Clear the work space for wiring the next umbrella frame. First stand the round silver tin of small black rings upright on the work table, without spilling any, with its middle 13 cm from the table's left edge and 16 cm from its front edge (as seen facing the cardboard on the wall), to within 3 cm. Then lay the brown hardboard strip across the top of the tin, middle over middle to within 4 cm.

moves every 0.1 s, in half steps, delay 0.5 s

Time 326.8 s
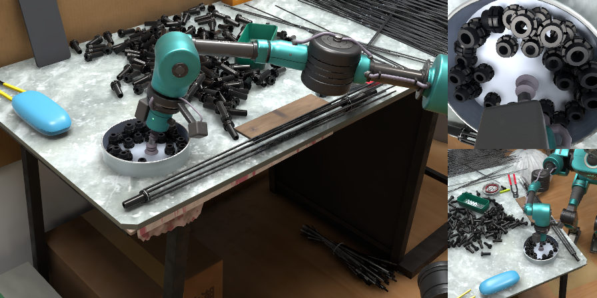C532 R469659507470595498553519583040e549626528

R504470502
R508444500
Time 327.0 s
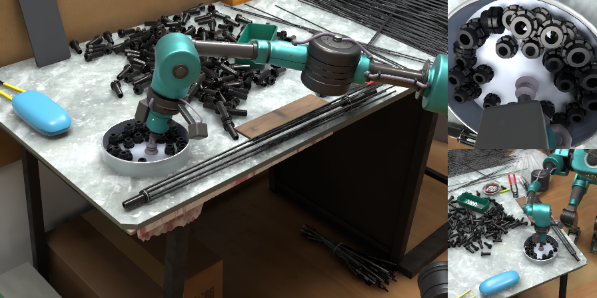C532 R468660507469595498553519583040e549626528

R514424502
R532418511500500498500
R551424525500500496500
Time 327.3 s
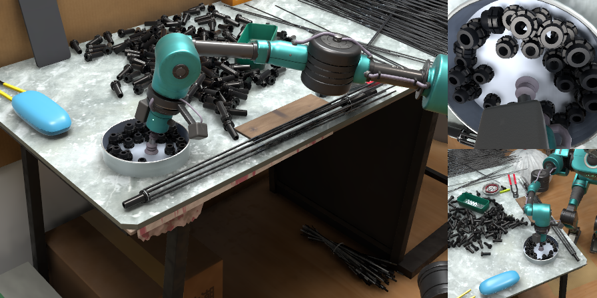C532 R468659507469595498553519583040e549626528

R571452536500500494500e534466591
R587484544500500492500
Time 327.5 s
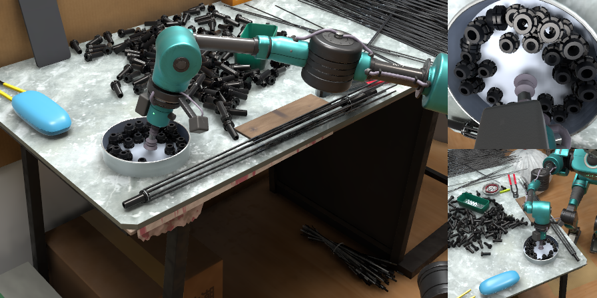C532 R469655507469595498553519583040e549624528

R595502551500500490500
R595506551500500490500
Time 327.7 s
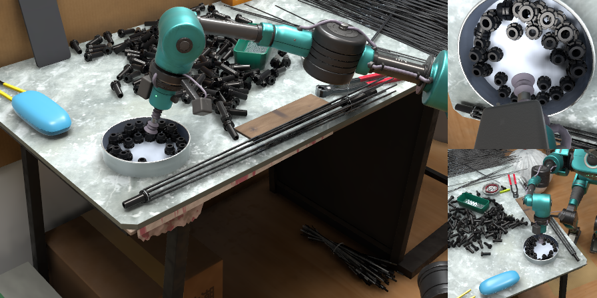C532 R471646507469595498553519583040e550620528

R595506549502500490500
R595508549502500490500
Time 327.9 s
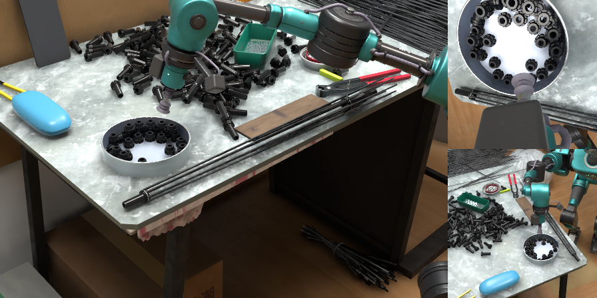C532 R477638511470595498553519583040e552616535

R595508551500500492500
R593506552500500492500
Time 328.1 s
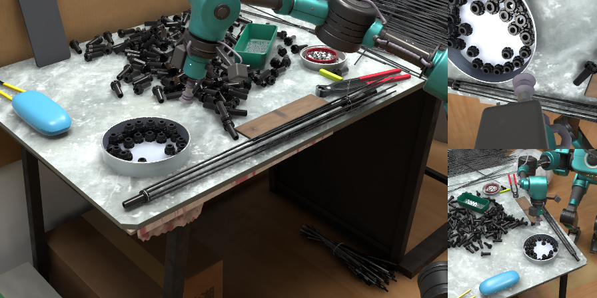C532 R488638516473596498553517583040e557613547

R589506548500500490500
R581506542500500490500
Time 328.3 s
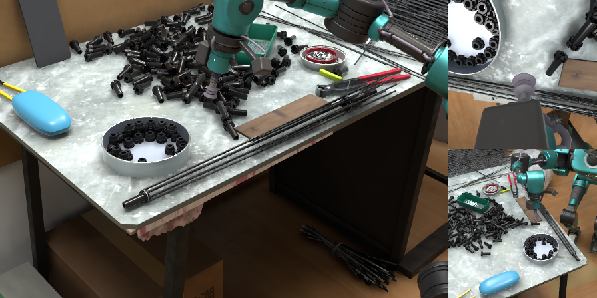C532 R498638522476597498554515583040e563614558

R561506532
R541504521500500496500
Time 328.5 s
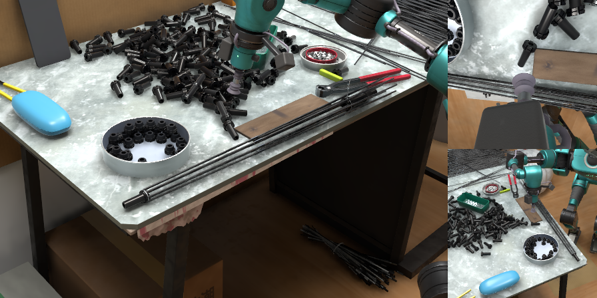C532 R509639527478598499554513583040e569615567

R520502511500500496500
hold
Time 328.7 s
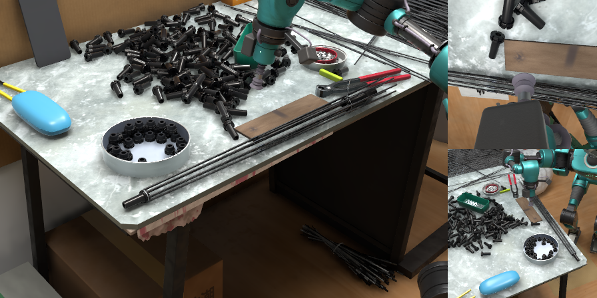C532 R519639533481598499555512583040e577617574

hold
hold
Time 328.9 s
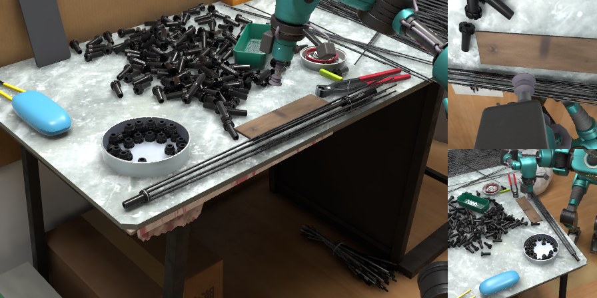C532 R527640537483599499555510583040e583619580

R506508506
R516518514
